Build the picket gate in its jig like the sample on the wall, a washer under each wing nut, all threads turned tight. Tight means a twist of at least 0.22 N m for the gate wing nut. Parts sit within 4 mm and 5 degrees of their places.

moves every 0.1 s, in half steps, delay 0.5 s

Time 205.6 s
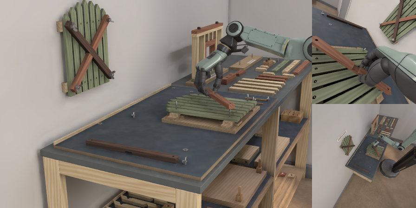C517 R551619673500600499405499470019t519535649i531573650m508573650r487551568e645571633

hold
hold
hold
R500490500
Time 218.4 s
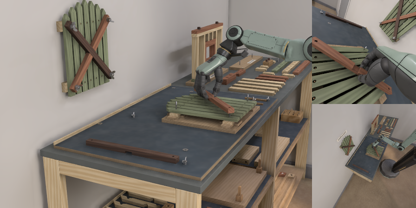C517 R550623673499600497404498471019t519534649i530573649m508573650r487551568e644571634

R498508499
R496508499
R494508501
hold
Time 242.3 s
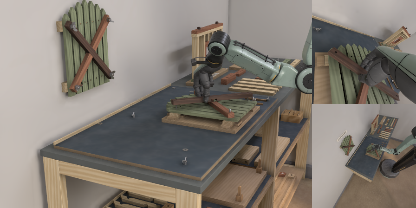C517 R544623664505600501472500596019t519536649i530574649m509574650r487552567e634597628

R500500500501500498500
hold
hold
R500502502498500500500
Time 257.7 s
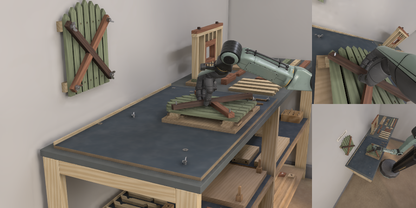C517 R545626664488599507471490595019t520536649i531574650m508574650r487552567e646598627

R502502500t502525492i498487495
R501502498
hold
hold
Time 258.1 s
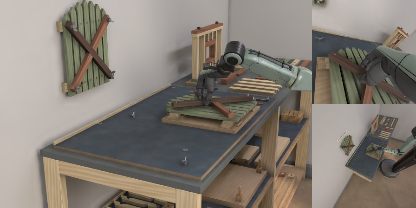C517 R545626664484598508471488595019t520536649i531575650m508574650r487552567e649599627

R498502500
R499502502
R501502504
R502502501
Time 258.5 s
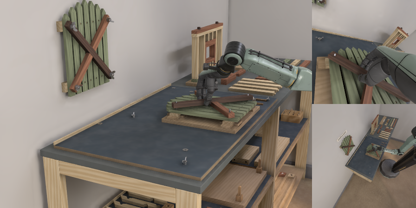C517 R545626664484598508471488595019t520536649i531574650m508574650r487552567e649599627

R502502500
R500502498
R499502496
hold
R498504500
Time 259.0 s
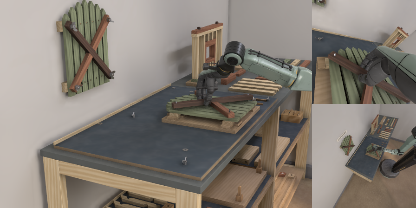C517 R545626664484598508471488595019t520536649i531574650m508574650r487552567e649599627

R500504502
R503502503
R502502501
R502504500
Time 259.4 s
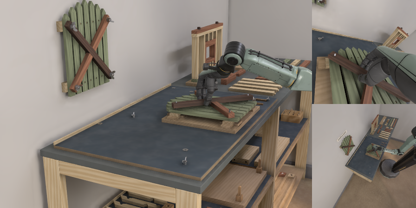C517 R545626663484598508471488595019t520536649i531574650m508574650r487552567e649599627

R502508500
R502510500
R500512500
R500514500
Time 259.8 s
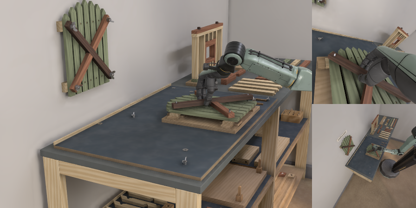C517 R545626664484598508471488595019t520536649i531574650m508574650r487552567e649599627

hold
hold
R502506500499500502500
R504500499499500504500
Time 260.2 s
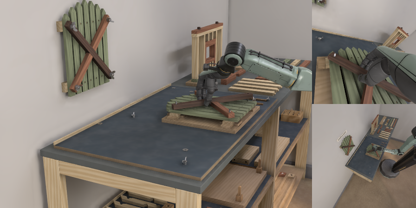C517 R545626664484598508471487595019t520536649i531574650m508574650r487552567e650599627

R504496499500500506500
R502492500500500506500
hold
R500498502
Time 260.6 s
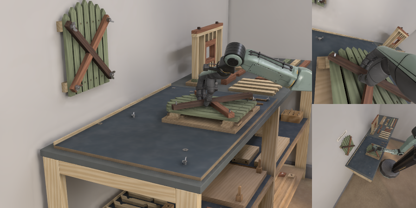C517 R545627664483598508471488595019t520536649i531574650m508574650r487552567e650599627

R500502502
R501500498
hold
R503500497
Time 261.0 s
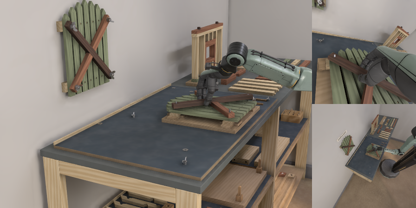C517 R545626664479598507471487595019t520536649i531574650m508574650r487552567e652599627

hold
R502502500
R500502502
R499500502
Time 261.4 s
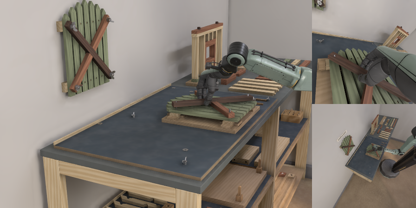C517 R545626663479598507472487595019t520536649i531574650m508574650r487552567e652599627

R498502500
R500502498
R503500497
R505500497
R504500499t501525492m499485493
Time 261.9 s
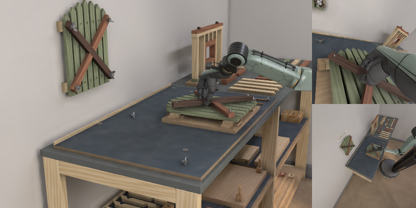C517 R545626664479598507471487595019t520536649i531574650m508574650r487552567e652599627

R502500500
R500502500
R498502500
hold
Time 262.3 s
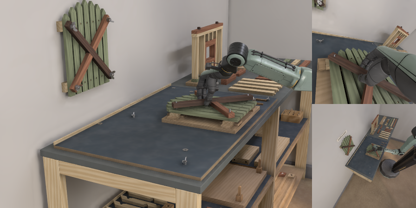C517 R545626663479598507472487595019t520536649i531574650m508574650r487552567e652599627

R500502498
R500504498
R500508500
R502510500
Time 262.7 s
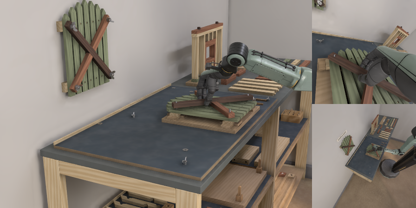C517 R545626664479598507471487595019t519536649i531574650m508574650r487552567e652599627

R502512500
hold
hold
R502510500t501519494i499491497m500489495
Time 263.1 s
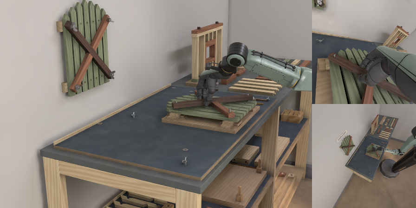C517 R545626663479598507472487595019t519536649i531574650m508573650r487552567e652599627

Rt500506498i500497499m500496498
Rt500499500i500501500m499500500
Rm499500500
Rt500499500i499500500m499500500
Rt500499500i500501500m500501500
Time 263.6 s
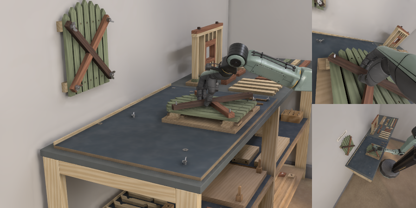C517 R545627663479597507471487595019t519536649i531574650m508574649r487552567e652599627

Rt500496501i500502500m500502500
Rt500492501i500506500m501507500r500498503
Ri500507499m501508499r500497507
Rt500491501i500504500m501505500r500497508
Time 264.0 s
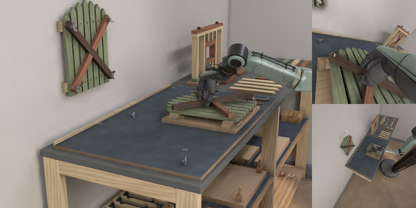C517 R545627663479598507472487595022t519535648i531576650m507576650r487552567e653599627

Rt500491500r500498508
Rt500491500r500499506
Rt499491501m500499500
hold
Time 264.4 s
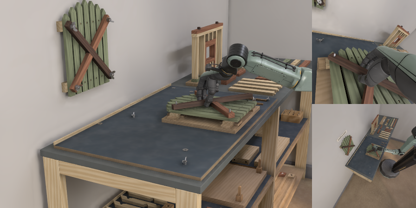C517 R545627663479598507472487595027t520534648i531580650m508580650r487551569e653599627

Rt499492502
hold
hold
R496500501497502488500t500494501
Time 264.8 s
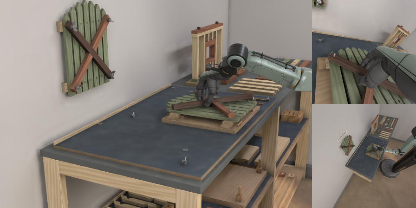C517 R545627664479598507472487595034t520530648i531583650m508583650r487548578e653599627

R492496502497502478500
R488494503496502474500t500499500
R490496502496502474500t500505500
R492498502495500479500t500506499
R496498501496500484500
hold
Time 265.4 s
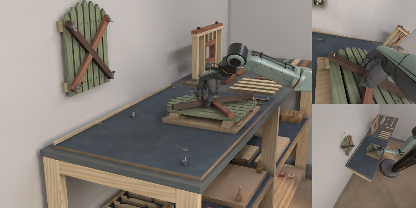C517 R545627663480598506472488595036t520528649i531583650m508583650r487548579e650599627

R498500500500500498500t500501500
hold
R500500500
Rt500501500i500498500m500498500
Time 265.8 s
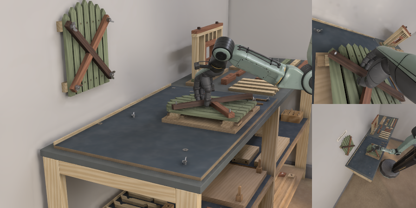C517 R544626664500600502472498596037t519527649i531583650m508583650r487548579e638598628

Rt500505500i500495500m500495500
Ri500495500
Rt500505500i500495500m500495500
Rt500499500i500495500m500495500
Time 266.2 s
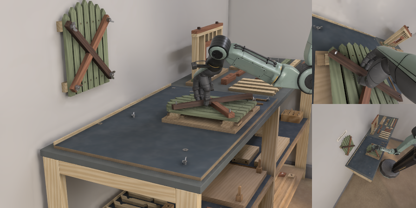C517 R544626664504600501472500596034t519529649i531583650m508583650r487548579e635597628

Rt500499500i500495500m500495500
Ri500494500m500495500
Rt500502500i500499500m500499500
Rt501512497i499496498m500496498r500500499
Rt502521494i498492497m499492496r500500497
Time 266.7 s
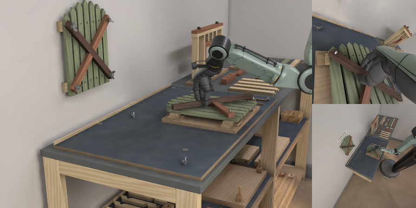C517 R544626664504600501472500596025t520533649i531577650m508577650r487548579e635597628

Rt502526492i498488496m499489495r500500496
Ri498488496
Ri498487496m499488495r500500497
Rr500500497
Rr500500497
